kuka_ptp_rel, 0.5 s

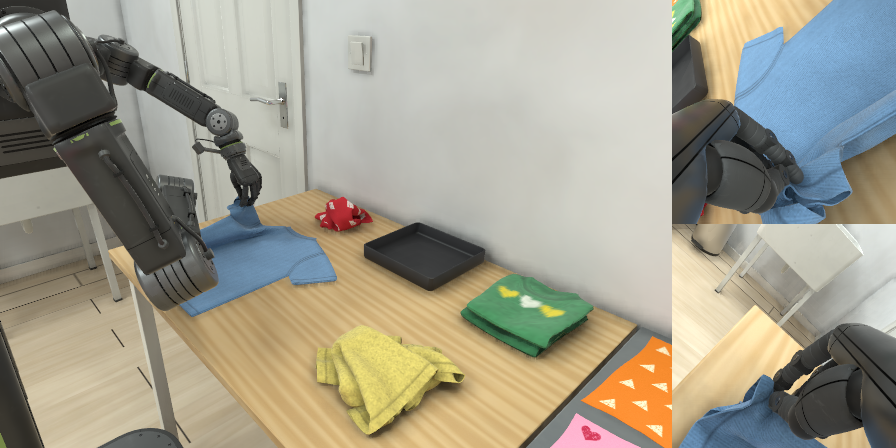R joints 16 18 -68 108 39 -56 -25, 259 114 814, -1 14 -99, -1 99 14, 0, tips 15 44 100, 19 51 107, 2 41 103, -11 40 102, -24 42 92. L joints 80 39 -113 88 102 -38 -44, 496 134 855, -1 18 -98, -13 98 18, 0, tips 12 -49 97, 18 -44 104, 2 -47 105, -10 -41 102, -23 -42 92. Torso joints 791. Base. Camera -44 -885 1311, 58 70 -42, 77 -64 -1

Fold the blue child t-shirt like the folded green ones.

R: PTP_REL {A1 -1.10, A2 4.74, A3 0.84, A4 1.19, A5 5.30, A6 5.90, A7 -4.71}
L: PTP_REL {A1 0.67, A2 -10.26, A3 -2.51, A4 -5.64, A5 -0.35, A6 -3.38, A7 1.79}
